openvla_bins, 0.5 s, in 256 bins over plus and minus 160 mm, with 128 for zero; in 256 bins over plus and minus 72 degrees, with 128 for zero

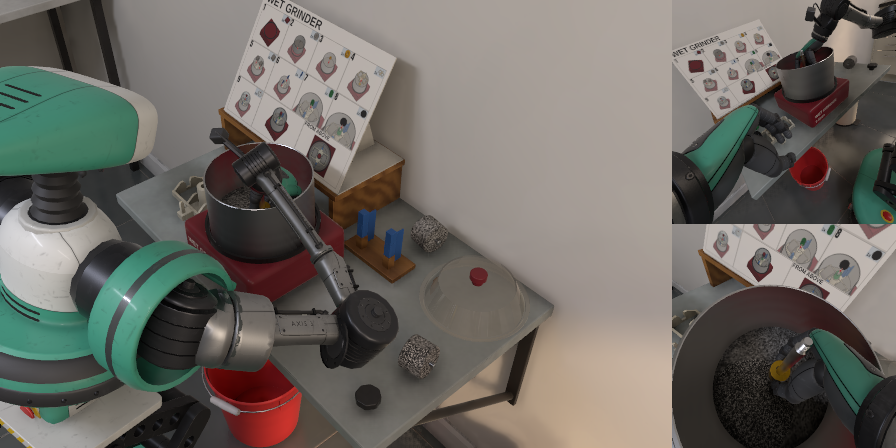R -144 -35 1401, -31 63 71, 59 -46 66, 29, tips 14 23 124, 24 67 126, 7 67 125, -10 43 56, -22 42 51. L -489 -113 1411, 30 87 38, -93 35 -8, 22, tips 15 -28 124, 24 -65 125, 7 -65 126, -10 -40 66, -21 -39 59. Base. Camera 1050, 0 -75 -67

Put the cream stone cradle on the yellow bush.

128 110 112 128 128 128 114 129 123 128 127 136 128 128 134 128 128 126 135 129 126 132 128 128 128 128 128 128 59 128 128 128 128 128 128 128 128 128 128 128 128 128 128 128 128 128 128
